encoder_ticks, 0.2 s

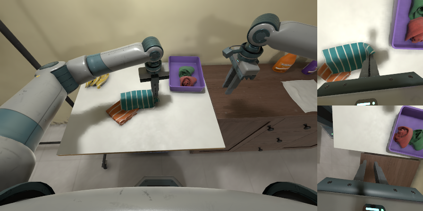R joints 86 56 -87 116 88 -90 -33, 538 -308 968, -1 0 -100, 100 3 -1, 29. L joints 69 18 -77 96 70 -96 84, 585 16 874, 1 -2 -100, 15 -99 3, 3. Torso joints 732. Base. Head 0 56. Camera 127 -2 1445, 56 0 -83, 0 -100 0
3025,2690,1052,3363,3045,1021,1674,29,2829,2249,1167,3142,2846,956,3001,3,732,0,0,2048,2048,2685

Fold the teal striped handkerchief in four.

3025,2690,1052,3363,3045,1021,1674,29,2827,2297,1197,3192,2865,970,2995,5,732,0,0,2048,2050,2683
